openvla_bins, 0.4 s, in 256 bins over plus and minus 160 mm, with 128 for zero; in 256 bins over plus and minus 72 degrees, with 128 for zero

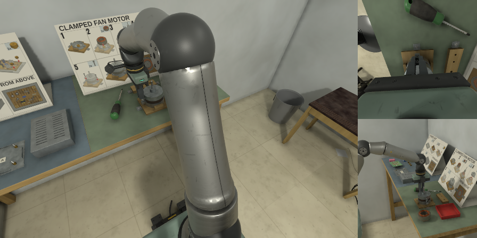R -158 -99 728, 0 68 74, -50 -64 59, 8. Base. Camera 540, 0 -68 -74

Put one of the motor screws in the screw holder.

128 128 127 128 115 114 1 128 128 128
